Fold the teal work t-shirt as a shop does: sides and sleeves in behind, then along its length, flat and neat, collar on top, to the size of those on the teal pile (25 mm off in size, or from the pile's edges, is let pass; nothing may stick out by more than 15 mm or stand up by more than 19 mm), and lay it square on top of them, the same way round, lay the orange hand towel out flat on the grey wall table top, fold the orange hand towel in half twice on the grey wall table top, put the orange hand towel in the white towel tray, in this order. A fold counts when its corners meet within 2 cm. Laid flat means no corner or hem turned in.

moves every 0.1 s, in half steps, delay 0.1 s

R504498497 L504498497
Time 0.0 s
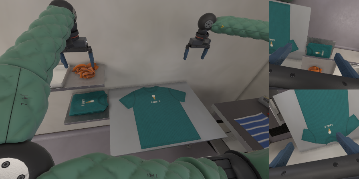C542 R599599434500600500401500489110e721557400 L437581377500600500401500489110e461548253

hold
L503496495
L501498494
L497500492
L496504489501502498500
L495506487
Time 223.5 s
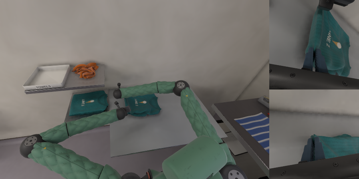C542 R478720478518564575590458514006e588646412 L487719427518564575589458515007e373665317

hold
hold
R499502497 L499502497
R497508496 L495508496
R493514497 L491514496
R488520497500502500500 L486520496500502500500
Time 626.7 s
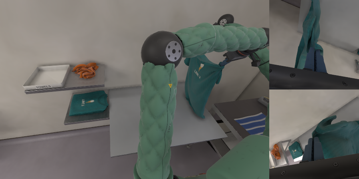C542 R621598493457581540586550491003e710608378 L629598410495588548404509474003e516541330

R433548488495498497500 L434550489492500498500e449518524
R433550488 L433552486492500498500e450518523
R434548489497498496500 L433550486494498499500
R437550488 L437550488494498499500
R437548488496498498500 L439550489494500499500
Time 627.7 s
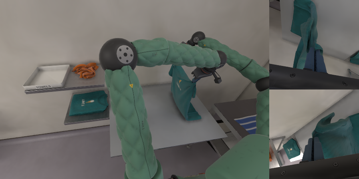C542 R587627489459585534588546491003e698613387 L596627406496592538404507473003e485547332

R436552490498498499500 L436552490494500499500e452528517
R438552491498498499500 L436552490496500500500e454526514
R439550489496498498500 L439552489496500500500e456528514
R437550488 L439552489494500499500e453532515
R436552490499498497500 L436552490
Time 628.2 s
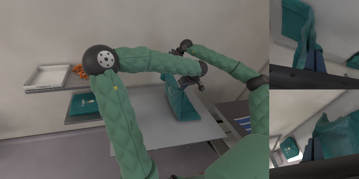C542 R570642487460586531589545491003e690617392 L580642404497594533404507473003e472553333

R438550491499498497500 L437552488495500497500
R437552488496498498500 L437554488493500497500
R437554488 L436554490491500496500e443546517
R436552490 L438552491489500495500e447546515
R439550489499500502500 L439554489489500495500e443550513
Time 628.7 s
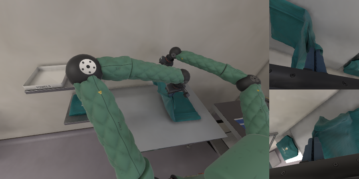C542 R554656485461587529590543491003e679622398 L563657402500596527404508472003e456562333

R439550489 L442554488489500495500e443554513
R441552490499498502500 L441554490491502496500e444554511
R441552490499498502500 L440554491491502496500e445554509
R443554491 L441554490491500496500e444556507
R441552490499500502500 L443554491492500494500e446558506
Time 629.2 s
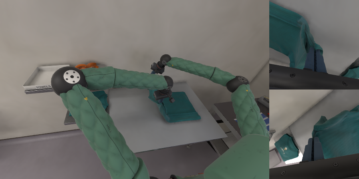C542 R538671483459587527589544491003e668628402 L547672400505598518404510472003e440574332

R441550490497500501500 L443554491492500494500e442568506
R443552491 L444552491491502496500e432590512
R443554491 L443556491491502496500e434592509
R443554491499498502500 L442556492491500496500e443580499
R443552489 L444554491491500496500e442588497
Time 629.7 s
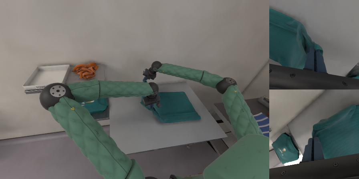C542 R522686481459588525589544491003e656635405 L531687399510599510405512473003e423593330

R445550490 L445554490491500496500e443594495
R445550490499500502500 L443552491491502496500e451576488
R442554488 L443554491489502495500e457568484
R444550491499500502500 L444552491489500495500e456584486
R443556489 L443554491489500495500e454588480
